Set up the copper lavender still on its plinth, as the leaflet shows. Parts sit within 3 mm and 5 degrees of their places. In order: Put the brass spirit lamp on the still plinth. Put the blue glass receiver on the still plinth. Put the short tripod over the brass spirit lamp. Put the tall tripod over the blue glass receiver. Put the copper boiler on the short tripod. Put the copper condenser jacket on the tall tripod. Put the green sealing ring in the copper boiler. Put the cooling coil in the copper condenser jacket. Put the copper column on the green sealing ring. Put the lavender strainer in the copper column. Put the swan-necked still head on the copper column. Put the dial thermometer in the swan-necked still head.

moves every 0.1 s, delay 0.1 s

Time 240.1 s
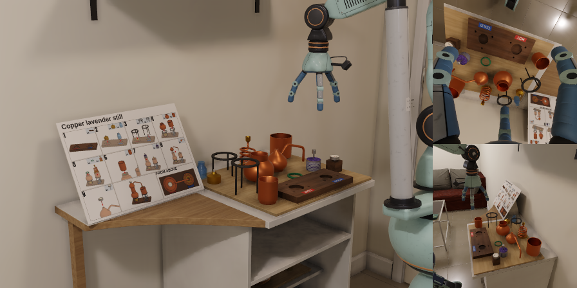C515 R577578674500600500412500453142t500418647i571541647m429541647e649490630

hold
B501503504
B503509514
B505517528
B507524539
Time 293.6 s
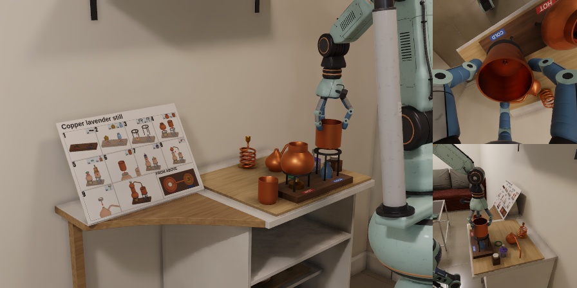C515 R593600691500600500405500530078t500454647i541523646m459523646e625490626

R500503500
R501507500
R501509500
R500509500
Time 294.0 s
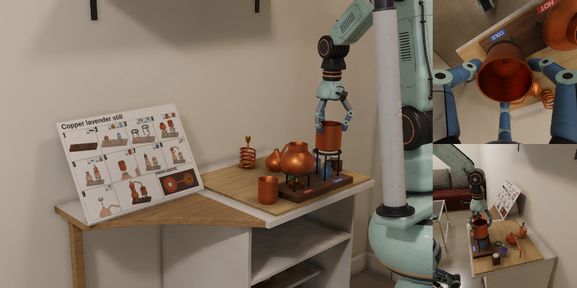C515 R593603691500600500405500530078t500454647i541523646m459523646e624490627

R500505500
hold
hold
R500500500
R499501500t500506499i491495499m509496499
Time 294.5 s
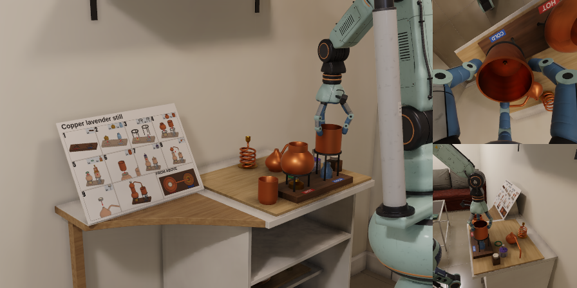C515 R593605691500600500405500530078t500454647i541523646m459523646e624491628

R499501500t500502500i497498500m503499500
Rt500499500i501501500m499501500
Rt500497500i503502500m497502500
Rt500495500i504503500m496502500
Rt500494500i504503500m496503500
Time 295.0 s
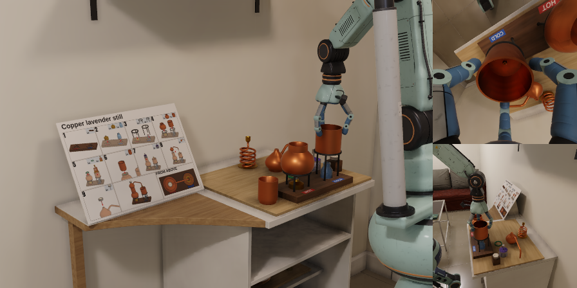C515 R593605691500600500405500530084t500450647i544525647m457525647e624491628

Rt500496500i502501500m497502500
Rt500499500
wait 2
Rt500499500i501501500m499501500
Rt500491502i507505502m493504502
Rt500482502i516510502m484509502
Rt500478500i521512500m479512500
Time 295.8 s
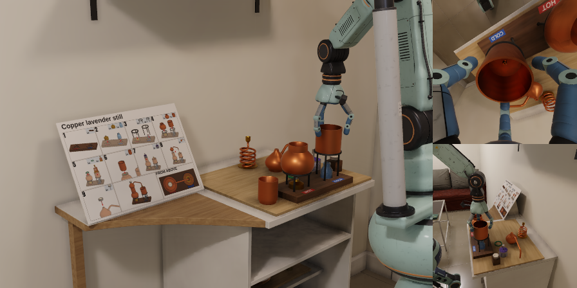C515 R593605691500600500405500530101t500441648i550529648m450529648e624491628

Rt500482498i518510498m482510498
Rt500488498
Rt500493499
hold
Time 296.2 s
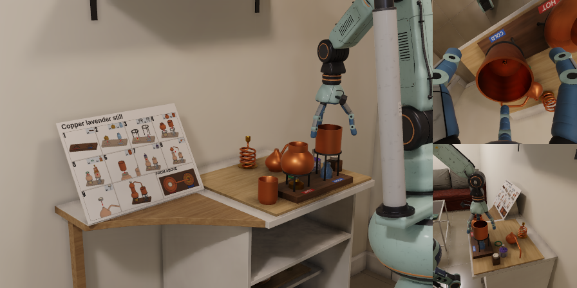C515 R593605691500600500405500530142t500419647i570541647m430540647e624491628

Rt500499500
R500494500t500501500
R500484500
R500481510500503500500t500513500i489494500m510494500
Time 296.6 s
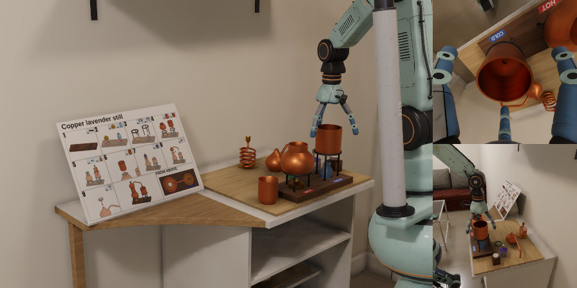C515 R593603691500600500405500530142t500418647i571541647m429541647e625490626

R500485528500508500500t500512500m511494500
R498494542500512500500t500511500i490494500m510495500
R495502548500516500500t500507499i491495499m509495499
R492509545500518500500t500506500i490494500m510494500
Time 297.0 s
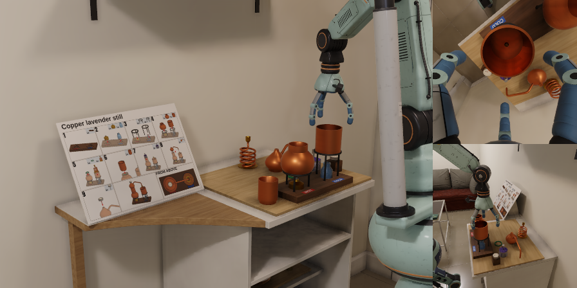C515 R592598705500600499410500543122t500431647i559534647m440535647e620493637

R490512541501519500500t500505500i490494500m510494500
R486516534501518500500t500506500i489494500m510494500
R482519526501518500500t500507500i490494500m510494500
R478522517501519500500t500508500i490494500m510494500
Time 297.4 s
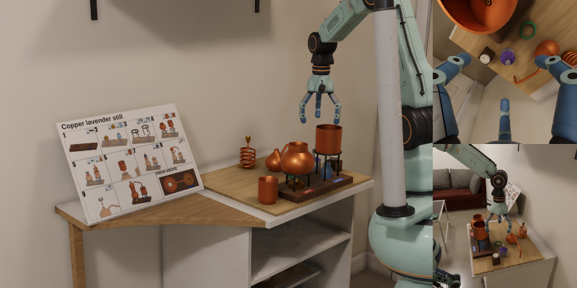C515 R588604722500600499426500567098t500439647i547527647m453527647e614500652

R475524506501518500500t500508500i496497500m504497500
R475525496501518500500t500509500i496497500m504498500
R475524488501519500500t500509500m503498500
R476523483500518501500t500509500
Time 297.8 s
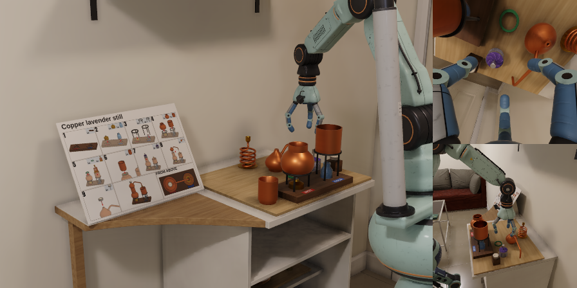C515 R577614723501600500447500585080t500449647i540523647m459523647e608504658

R477523479500518501500t500501499i494497499m506497499
R479523476500518500500t500503500i499500500m501500500
R479524473500519500500
R479528470500518501500
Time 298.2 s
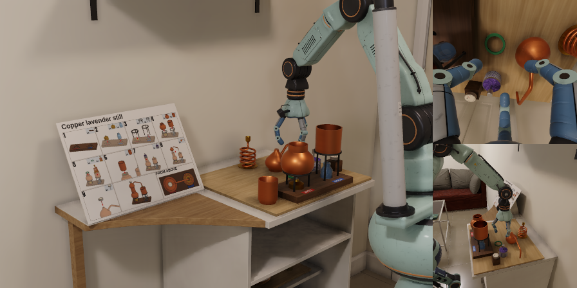C515 R567625714501600500473500596071t500454646i537521646m463521646e602507658

R480531469500517501500
R485530475500514500500
R491527484500510500500
R496518492500505501500
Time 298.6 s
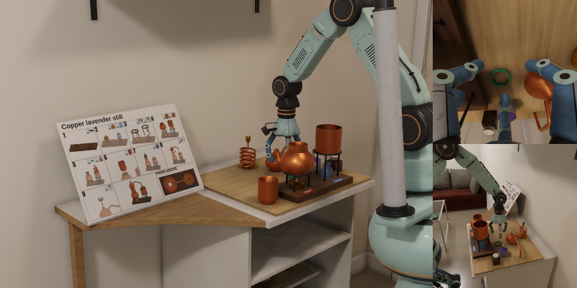C515 R559638702501600500496500600071t500456647i538522647m462522647e595510659

R499508497
hold
R500500500500500500500
hold
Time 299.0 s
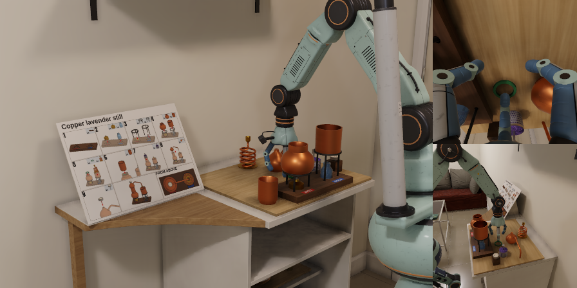C515 R558641701500600500499500600071t500456647i538522647m462522647e595511659

hold
R500505501
R500509501
R500511500
R500510500
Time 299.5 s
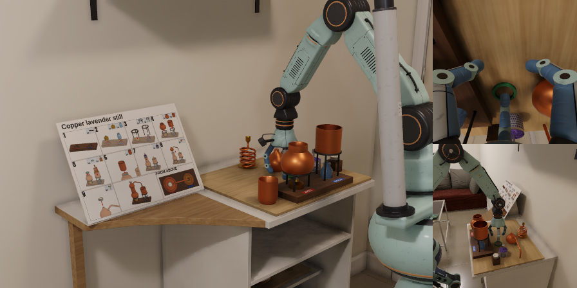C515 R558645701500600500499500600071t500456647i538522647m462522647e593513661

R499507500
R497503499
R493501498
R489500496
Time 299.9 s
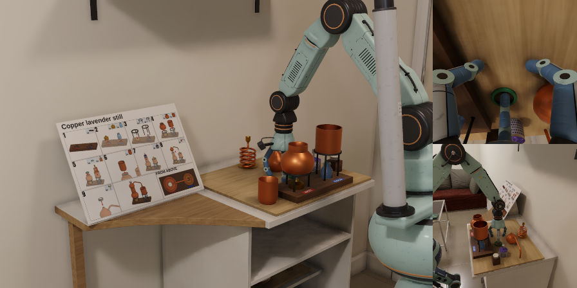C515 R557647701500600500499500600071t500456647i538522647m462522647e592514661

R484500495
R482500495
R484500495
R487500496
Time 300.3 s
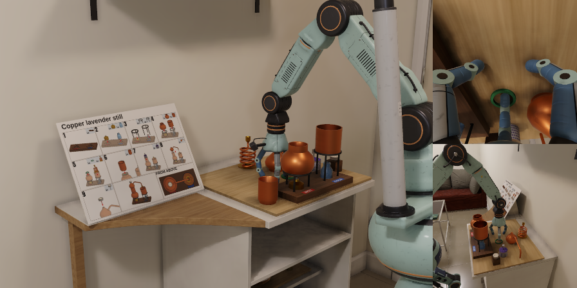C515 R550647699500600500499500600072t500456647i538522647m462522647e589516660

R493497499
R500494501t500504495i496498494m504497494
R507492503t500505494
R513492506t500504494i496498494m504498494
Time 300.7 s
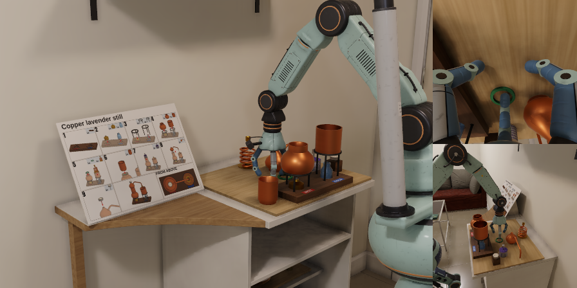C515 R549644699500600500499500600064t500460643i534520642m466520642e589515660

R518494510t500504494i497498494m503498494
R522496512t500503499i498499500m502499500
R520498511t500505499i495497499m505497499
R516499508t500501498i499499498m501500498
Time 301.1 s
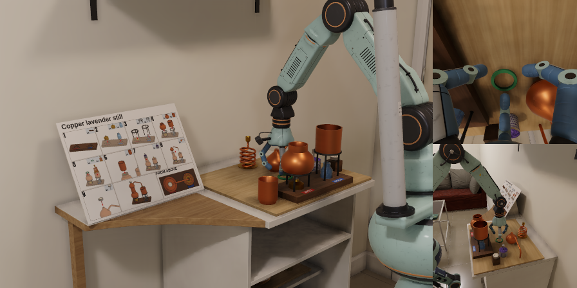C515 R558642704500600500499500600056t500464639i531518639m469518639e594513661

R509500505t500500501i497498498m503498498
Rt500497501i501501498m499501498
Rt500499500i501501500m499500500
Rt500503498i498499499m502499499
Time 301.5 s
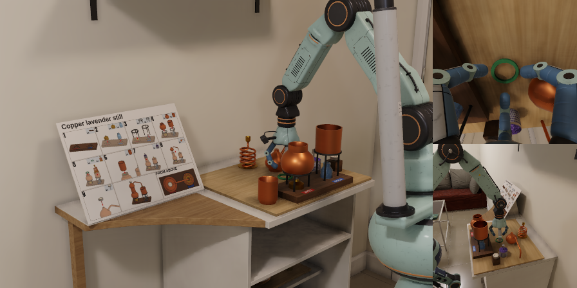C515 R560642705500600500499500600054t500464639i530517637m470517637e595512661

R500501500t500501498i501501500m499501500
R502508500m499501500
R503516501i502501500
R502518501
R501514500
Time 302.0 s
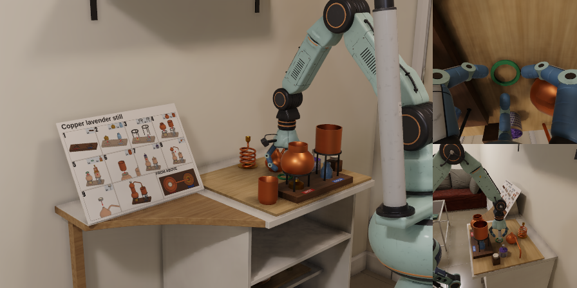C515 R561647705500600500499500600054t500465637i530518637m470518637e593515664

R500507499
hold
R500501500t500503498i496497496m505497496
Rt500505496m508495496
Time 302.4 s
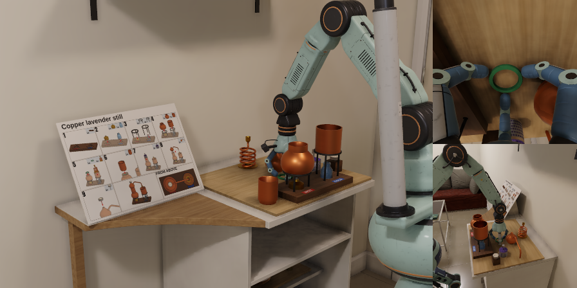C515 R561650705500600500499500600054t500465637i530518637m470518637e593516665

R500501500m504497496
Ri496498499m502499499
Ri501501500
Rt500499501i499500499m501499499
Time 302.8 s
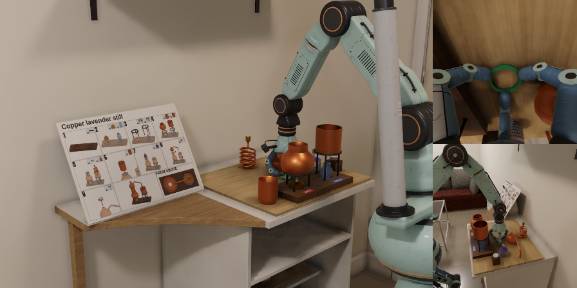C515 R561650705500600500499500600044t500469633i527515633m475515633e593516665

Rt500499502i496498498m504497498
Rt500501501i494497497m505497497
Rm506497498
Rt500503499i494497498
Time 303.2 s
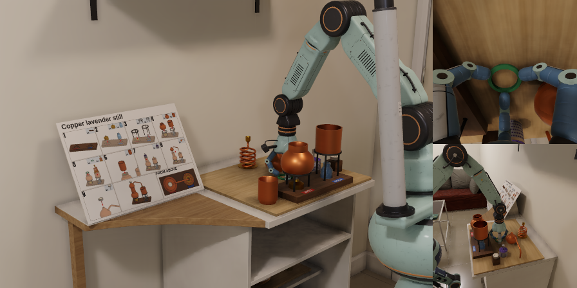C515 R561650705500600500499500600045t500468634i527515632m475514632e593516665

hold
hold
R500490500
R500478500
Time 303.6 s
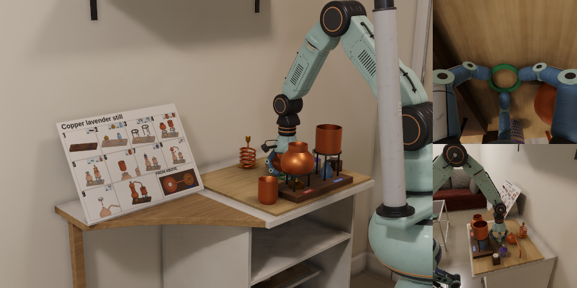C515 R561649705500600500499500600044t500468634i527515633m475514633e593515664

R499466498
R497457496
R495453492
R494452488
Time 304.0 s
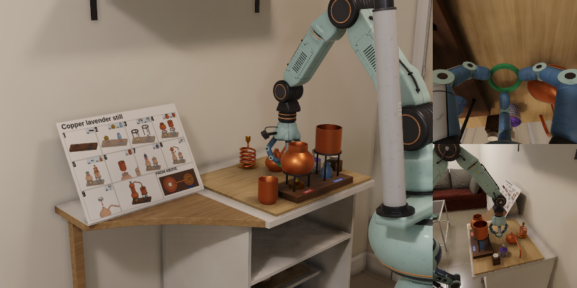C515 R560633704500600500499500600044t500468634i527515633m475514633e599506655

R492453483
R491455478
R492460473
R495464467
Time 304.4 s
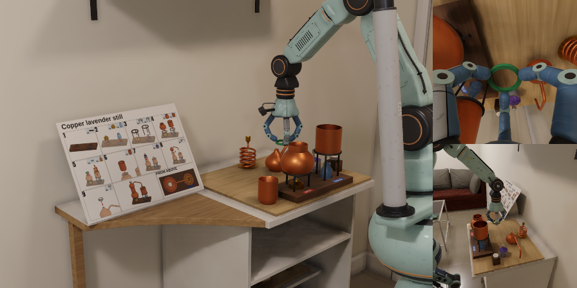C515 R556613695500600501499499600044t500468634i527515633m475514633e607498643

R501473460
R508482455
R516493457
R521503461
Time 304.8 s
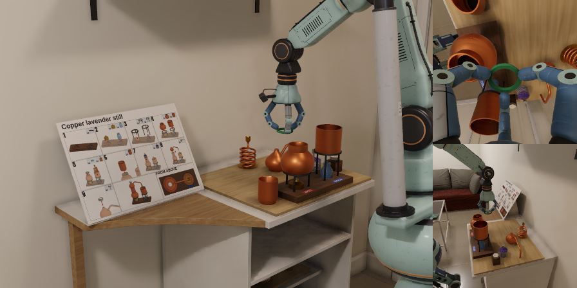C515 R557602677500600501499499600044t500468634i526515633m475514633e617492631

R518510472
R512513485
R507509494
hold
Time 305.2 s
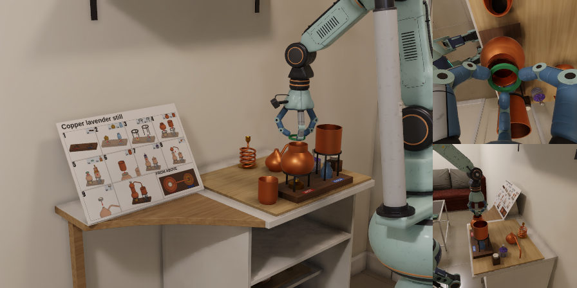C515 R564606667500600500499500600044t500468635i526515633m475514633e622491627

hold
hold
R500503500498500500500
R500506500497500500500t500503498i495496498
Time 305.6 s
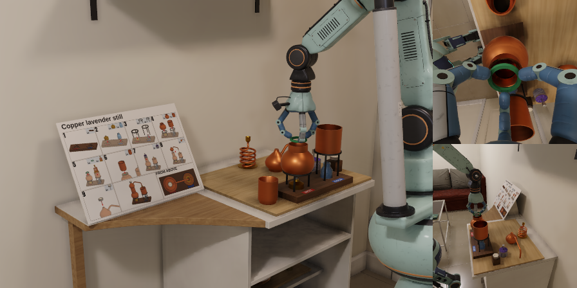C515 R564607667500600499499501600044t500468635i526515633m475514633e621491628

R500508501
R500508500
hold
R500501500
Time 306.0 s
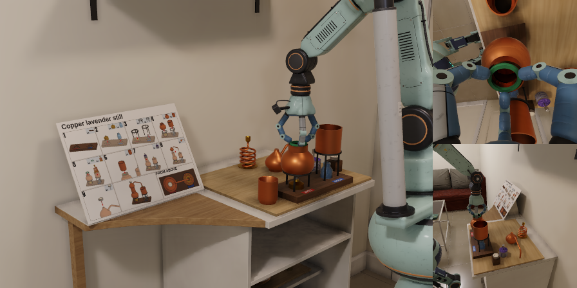C515 R564610667500600497499503600044t500468634i527514633m476514633e619491629

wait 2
Rt500503499i496498499m503498499
Rt500501500i499499500m501499500
Rt500499501i501501500m499501500
Rt500497503i503502501m497502500
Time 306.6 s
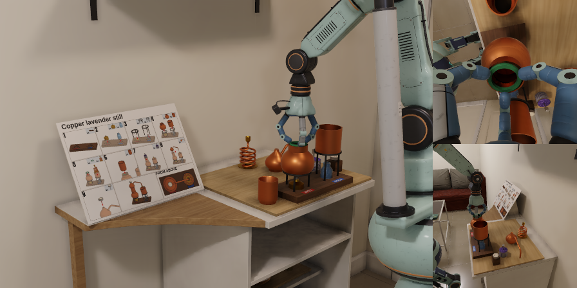C515 R564610667500600497499503600044t500468634i527514633m476514633e619491629

hold
Rt500499500i502502502m495503502
Rt500500498i501501501
hold
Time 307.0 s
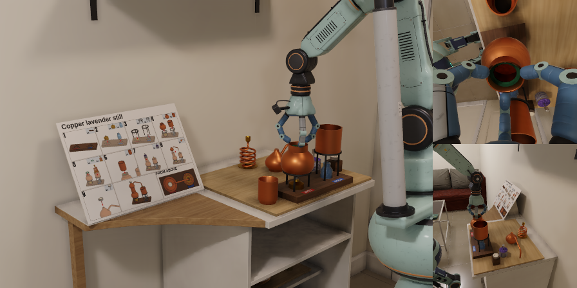C515 R564609667500600497499503600051t500466636i529516634m472516634e619491629

R500500500t500501500
R500497500t500500501
R500492500i501500501
R500486500
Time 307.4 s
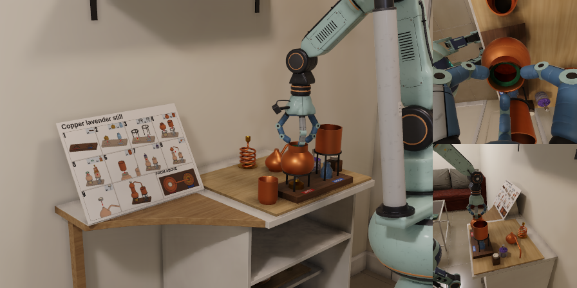C515 R564608667500600497499503600052t500467635i530516635m470517635e620491628

R500483500
R500489500i499500500
R500496500
hold
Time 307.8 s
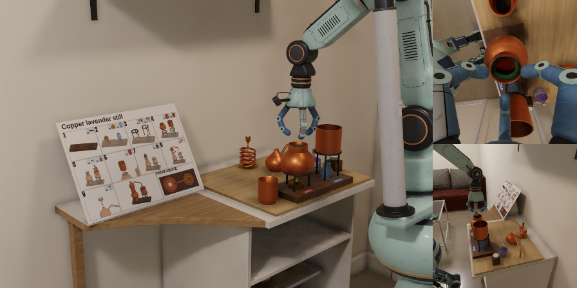C515 R565603667500600498499502600052t500467635i530516635m470517635e623491626

hold
Rt500499500i500501500
Rt500493504i505503504m495503504
Rt500482510i518511511m482510512
Rt500467512i530517512m471517512
Rt500462508i534520507m466519507
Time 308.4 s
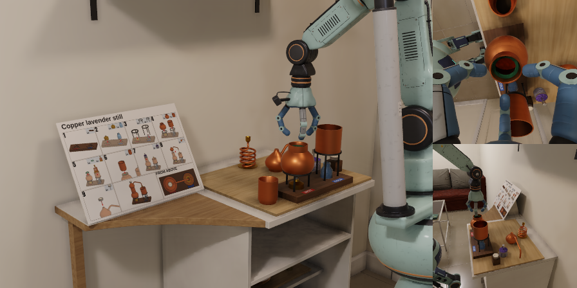C515 R564603667500600497499503600077t500454643i540523643m459524643e623491626

Rt500474502i523513501m477513501
Rt500484498i513508498m486508498
Rm495503499
hold
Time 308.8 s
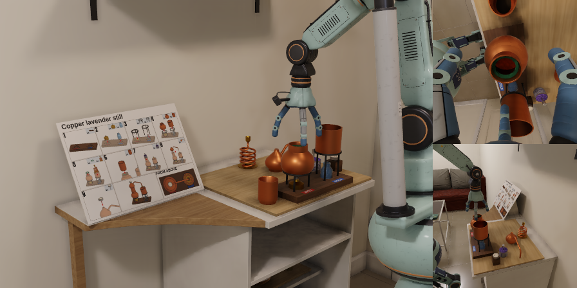C515 R564603667500600497499503600142t500420647i569540647m430540647e623491626

hold
R497494505t500506500i495497500m506497500
R494488512t500513500i490494500m511494500
R488488524t500512500i490494500
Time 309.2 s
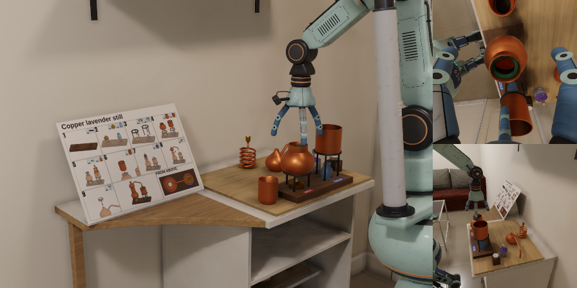C515 R564601668500600497499503600140t500422647i568539647m432539647e622491627

R482492535t500509500i491494500m509495500
R479497542t500506500i490494500m510494500
R478500543501500500500t500505500i490494500m510494500
R478503543t500505500i490495500m510494500
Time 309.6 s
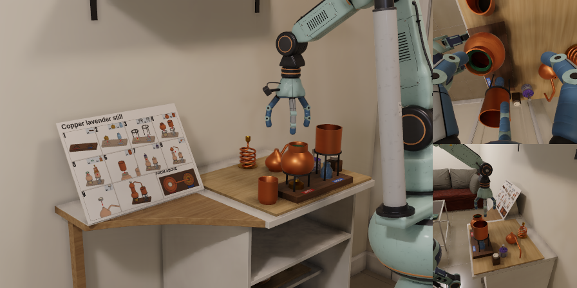C515 R556598684500600497499503600112t500434647i555531647m445532647e612495636

R478505543t500506500i490495500m510494500
R478507544t500507500i490494500m510494500
R478509544502500500500t500508500i490494500m510494500
R478510544t500509500i490494500m510494500
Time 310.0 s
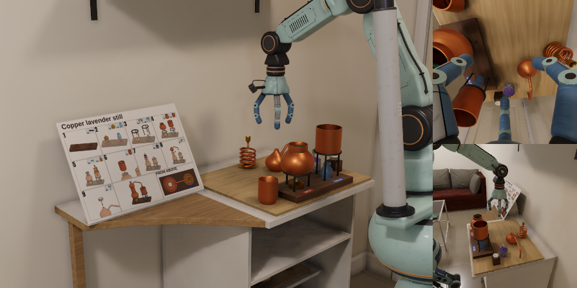C515 R547601704500600497499503600089t500442647i543525647m457525647e601503650

R478511542t500509500i490494500m511494500
R478514542t500509500i489494500m511494500
R479516541t500511500i489494500m511494500
R480518539502500501500t500512500i489494500m511494500
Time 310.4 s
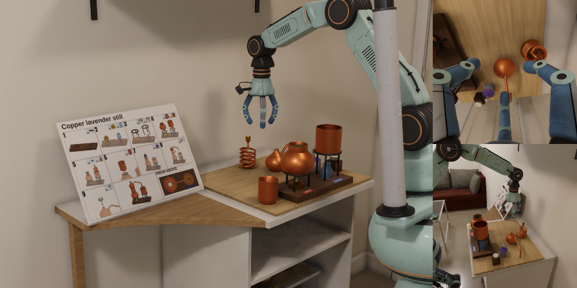C515 R538606723501600498499502600063t500453647i531518647m469518647e591516664

R482520535t500512500i490494500m510494500
R487520524t500513500i495497500m505497500
R493518513t500513500i496498500m504498500
R497510505t500502499i497498499m503498499
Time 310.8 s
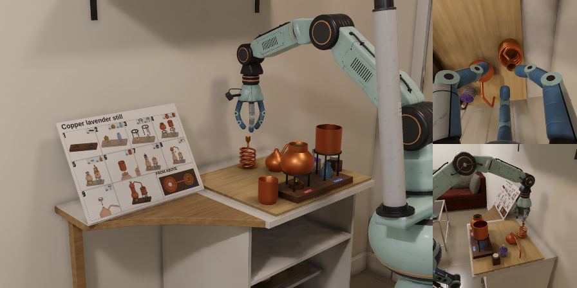C515 R532615736500600499499501600037t500469647i521512647m479512647e585529672

Rt500503498i493495497m507496497
Rt500502499i498498499m502499499
Rt500507499i495497498m504497498
Rt500507499i496498498m504498498
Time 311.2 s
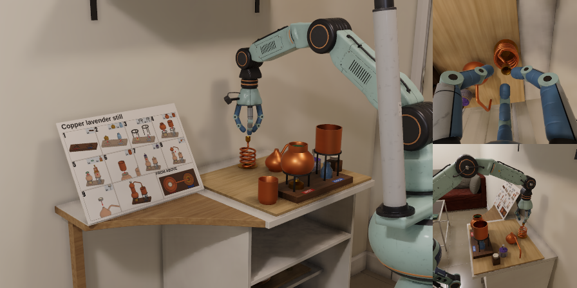C515 R532616737500600500499500600027t500474646i517509645m484510645e585529672

R500501500t500506499i494497498m506497498
R499509500t500498501i503502501m497502501
R499516501t500501502i504502503m496502503
R499518501t500500501i501501501m499500501
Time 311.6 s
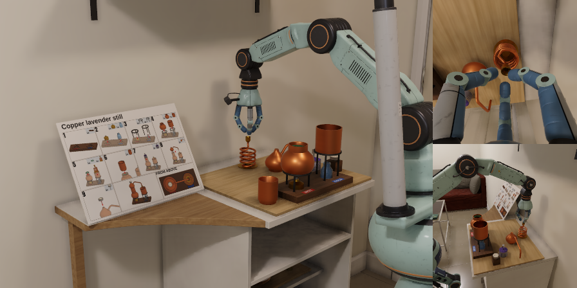C515 R531619737500600500499500600020t500478645i514508644m486508644e584530673

R500514500t500503501i502501502m498501502
R500508500t500503499i496498499m504498499
Rt500500501i501501501m499501501
Rt500500501
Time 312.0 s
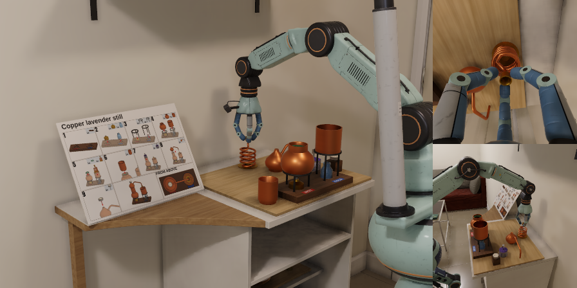C515 R531624737500600500499500600020t500481646i515509646m485509646e584532674

Rt500504501i501500501m501499501
Rt500504498i496497498m504497498
Rt500508496i490494495m510494495
Rt500503499i497499499m502499499
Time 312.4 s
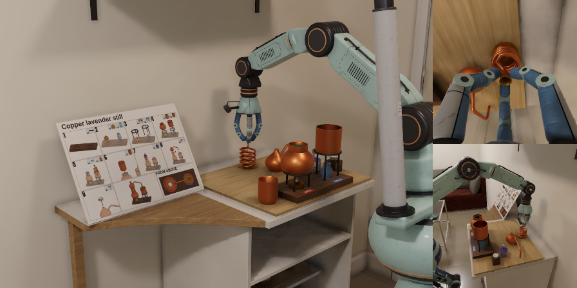C515 R531624737500600500499500600015t500485646i514508646m487507645e584532674

Rt500506498i494497497m506497497
Rt500510497i490494495m511494495
Rt500510495i488493493m513493493
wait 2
R501489500500497500500t500509496
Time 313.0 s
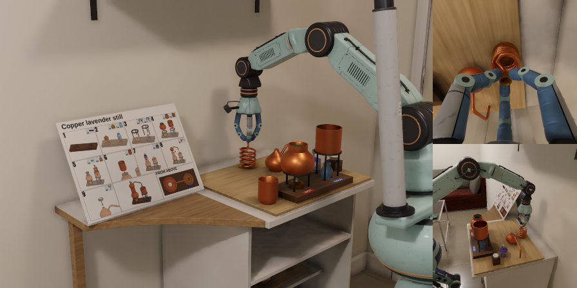C515 R531624737500600500499500600012t500486645i513508645m488507645e584532674

R502476499500492500500
R505463496500483500500
R509454493500473500500
R514453490500467500500
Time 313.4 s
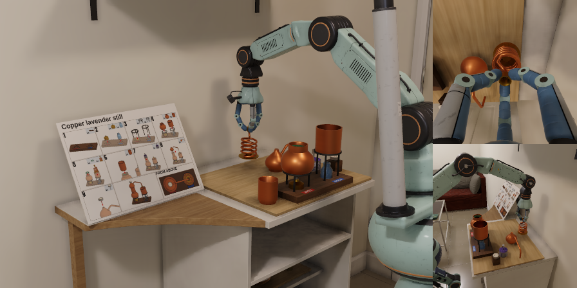C515 R533610735500600500474500597012t500486646i513508645m488507645e587525670

R519457487500463500500
R522464486500462500500
R522468485499462500500
R523472484499462499500
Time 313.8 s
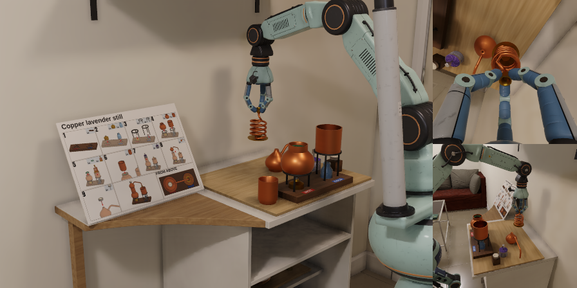C515 R542593729499600500425499566012t500486646i513508645m488507645e596512662

R524475483500463499500
R525476482500462500500
R525478482500461500500
R526481482500461499500
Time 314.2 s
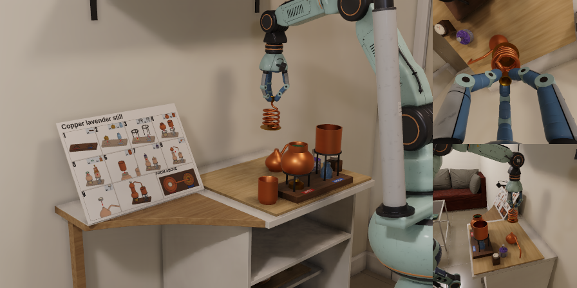C515 R553582721499600501401499514012t500486646i513508645m488507645e605502652

R526483482499462499500
R527483481499462499500
R528484480500462499500
R529485479500462500500
